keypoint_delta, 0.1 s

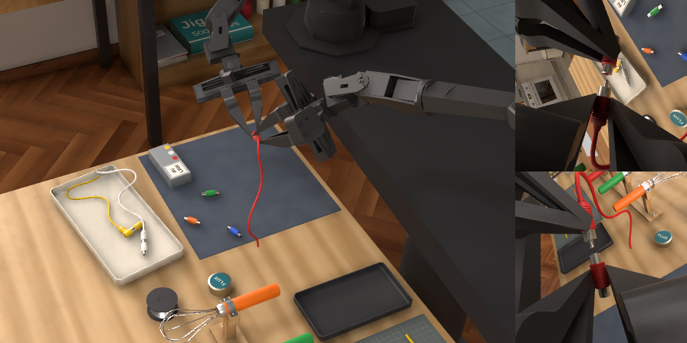R 21 914 1103, 33 56 -76, -94 24 -23, 10. L 33 890 1059, -78 61 13, 49 74 -47, 11. Camera 1876, 2 67 74, 100 -3 0

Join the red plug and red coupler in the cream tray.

R500500500496500498505498500 L500500501497495503502502499
